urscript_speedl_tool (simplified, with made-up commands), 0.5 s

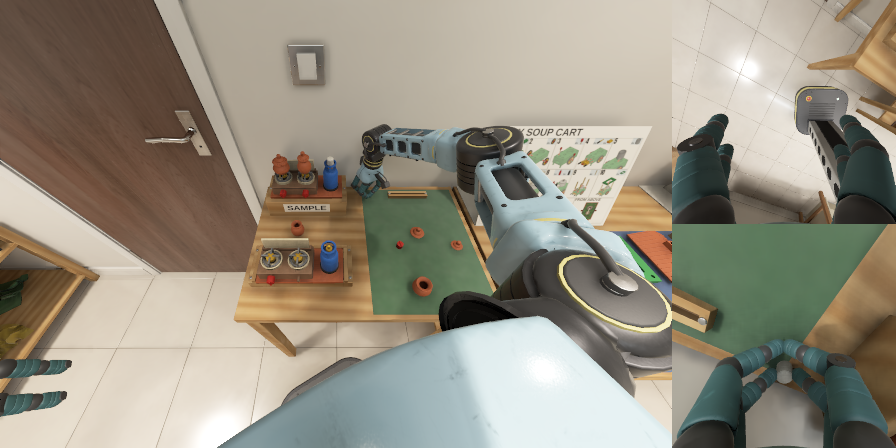R 107 573 582, -4 100 8, -87 0 -50, 0, tips 18 -6 129, 19 6 128, -19 16 131, -19 -15 131. L -403 335 -20, 0 100 0, 88 0 47, 112, tips 19 66 131, 19 -66 131, -19 -66 131, -19 66 131. Base. Head -28 53. Camera 593, 0 80 61, 100 0 0

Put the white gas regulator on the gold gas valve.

right: speedl(in_tool([0.027, 0.040, -0.093, -0.02, 0.01, -0.24]), a=5)
right: rq_move(252)
right: set_thumb([0.000, -0.015, 0.005])
right: set_index([0.000, 0.021, 0.009])
right: set_middle([0.000, 0.020, 0.009])
right: set_ring([0.000, -0.020, 0.009])
left: speedl(in_tool([0.000, 0.000, 0.000, 0.00, 0.00, 0.00]), a=5)
left: rq_move(0)
left: set_thumb([0.000, 0.000, 0.000])
left: set_index([0.000, 0.000, 0.000])
left: set_middle([0.000, 0.000, 0.000])
left: set_ring([0.000, 0.000, 0.000])
set_base([0.000, 0.000, 0.000])
set_head([0.00, 0.00])
